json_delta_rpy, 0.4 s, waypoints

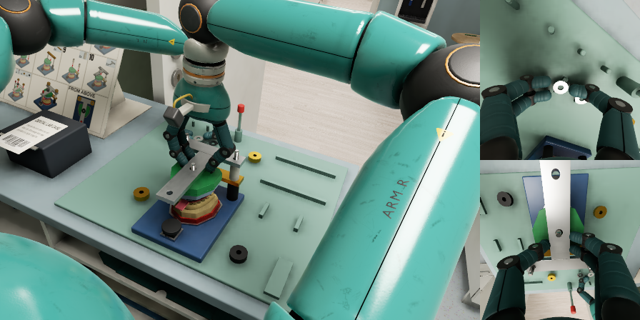R 425 3 120, 0 4 -100, 0 100 4, 28, tips 0 -23 145, 12 22 147, -12 22 147. L 617 114 14, 1 -2 -100, 49 -87 2, 23, tips 0 21 130, 12 -20 130, -12 -19 130. Base. Camera 24 -224 467, 75 29 -60, 41 -91 8

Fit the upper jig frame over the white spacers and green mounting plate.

{"right": {"position": {"x": 0.0, "y": -0.1, "z": 0.4}, "grip": 0.35, "thumb": {"thumb_x": 0.0, "thumb_y": -9.3, "thumb_z": 0.0}, "index": {"index_x": 0.0, "index_y": 9.6, "index_z": 0.0}, "middle": {"middle_x": 0.0, "middle_y": 9.6, "middle_z": 0.0}}, "left": {"position": {"x": 0.0, "y": 0.0, "z": -0.6}, "grip": 0.10, "thumb": {"thumb_x": 0.0, "thumb_y": -4.7, "thumb_z": 0.1}, "index": {"index_x": 0.0, "index_y": 7.7, "index_z": 0.0}, "middle": {"middle_x": 0.0, "middle_y": 7.7, "middle_z": 0.0}}, "base": {"forward": -0.1, "left": 0.0, "turn_left": 0.0}}
